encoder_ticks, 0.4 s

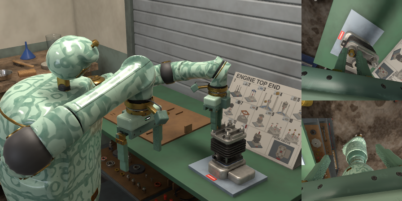R joints 144 49 -99 108 -103 131 -141, 400 -231 345, 0 0 -100, -44 -90 0, 110. L joints 104 45 -77 90 142 -133 -109, 536 261 207, 0 -1 -100, 40 92 -1, 22. Torso joints 285. Base. Camera 647 -1035 833, -24 89 -38, 97 25 -3
3684,2609,917,3278,879,3543,444,110,3227,2555,1170,3067,3667,532,812,22,285,0,0,2048

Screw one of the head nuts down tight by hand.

3684,2609,917,3278,879,3543,444,110,3329,2563,1020,3071,3655,659,1357,22,285,0,0,2048
